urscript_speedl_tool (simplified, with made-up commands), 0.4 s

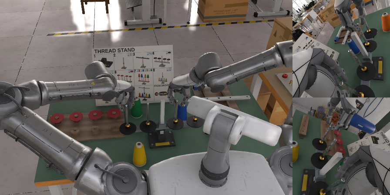R 127 804 934, 2 100 0, -91 2 42, 17, tips 16 34 134, 25 67 135, 7 67 136, -11 43 71. L -91 802 908, -1 100 -2, -68 -2 -73, 18, tips 16 -34 134, 26 -68 136, 7 -67 135, -11 -44 71. Base. Camera 1028, -1 64 77, 100 1 0

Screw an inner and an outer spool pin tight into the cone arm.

right: speedl(in_tool([-0.004, 0.004, 0.001, 0.00, 0.00, -1.55]), a=5)
right: rq_move(214)
right: set_thumb([0.000, 0.000, 0.000])
right: set_index([0.000, 0.000, 0.000])
right: set_middle([0.000, 0.000, 0.000])
right: set_ring([0.000, 0.000, 0.000])
left: speedl(in_tool([0.004, -0.004, 0.000, 0.00, 0.01, -1.56]), a=5)
left: rq_move(212)
left: set_thumb([0.000, 0.000, 0.000])
left: set_index([0.000, 0.000, 0.000])
left: set_middle([0.000, 0.000, 0.000])
left: set_ring([0.000, 0.000, 0.000])
set_base([0.000, 0.000, 0.000])
